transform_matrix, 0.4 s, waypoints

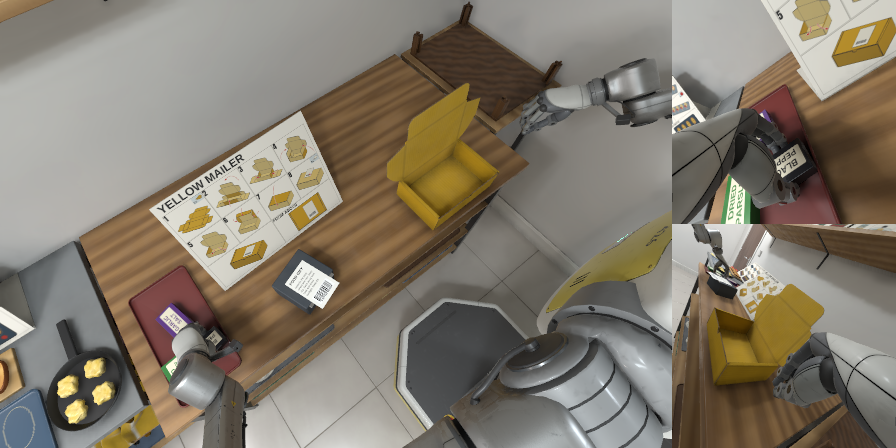R 437 -370 151, 21 22 -95, 64 70 31, 0, tips 18 47 134, 25 59 136, 7 55 135, -12 55 131. L 507 635 20, 0 0 -100, -98 -18 0, 47, tips 13 -18 134, 25 -81 135, 7 -81 135, -11 -81 131. Base. Camera 213 404 916, 37 -22 -90, -59 -80 -5
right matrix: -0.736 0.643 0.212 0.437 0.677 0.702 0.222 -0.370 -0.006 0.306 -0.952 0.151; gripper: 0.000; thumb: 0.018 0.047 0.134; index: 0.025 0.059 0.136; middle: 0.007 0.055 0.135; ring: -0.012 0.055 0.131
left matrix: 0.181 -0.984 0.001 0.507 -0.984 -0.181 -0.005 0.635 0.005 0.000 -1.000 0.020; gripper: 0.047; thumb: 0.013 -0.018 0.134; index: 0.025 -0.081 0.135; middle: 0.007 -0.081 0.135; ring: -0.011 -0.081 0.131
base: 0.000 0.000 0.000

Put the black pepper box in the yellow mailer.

right matrix: -0.736 0.643 0.212 0.437 0.677 0.702 0.223 -0.370 -0.005 0.307 -0.952 0.151; thumb: 0.018 0.051 0.132; index: 0.024 0.056 0.134; middle: 0.006 0.053 0.134; ring: -0.012 0.056 0.132
left matrix: 0.181 -0.984 0.001 0.505 -0.984 -0.181 -0.004 0.615 0.004 0.000 -1.000 0.088; gripper: 0.032; thumb: 0.014 -0.041 0.130; index: 0.024 -0.069 0.133; middle: 0.007 -0.074 0.134; ring: -0.011 -0.078 0.131
